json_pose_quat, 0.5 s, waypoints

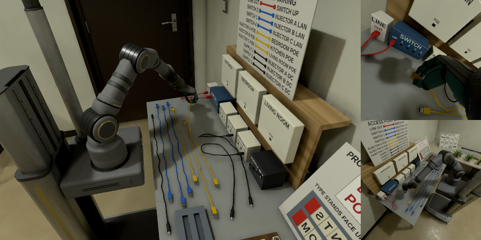R 452 367 836, 5 13 -99, 94 -33 0, 9, tips 13 29 104, 20 50 105, 6 51 105. Base. Camera 259 -663 1455, 10 81 -58, 98 -17 -7
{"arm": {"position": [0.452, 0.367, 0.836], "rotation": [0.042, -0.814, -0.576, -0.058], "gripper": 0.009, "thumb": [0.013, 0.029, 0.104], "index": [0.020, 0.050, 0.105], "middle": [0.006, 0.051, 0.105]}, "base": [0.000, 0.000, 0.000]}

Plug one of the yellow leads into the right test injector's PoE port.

{"arm": {"position": [0.479, 0.162, 0.836], "rotation": [0.021, -0.951, -0.301, -0.065], "gripper": 0.000, "thumb": [0.015, 0.045, 0.098], "index": [0.019, 0.042, 0.102], "middle": [0.004, 0.043, 0.101]}}
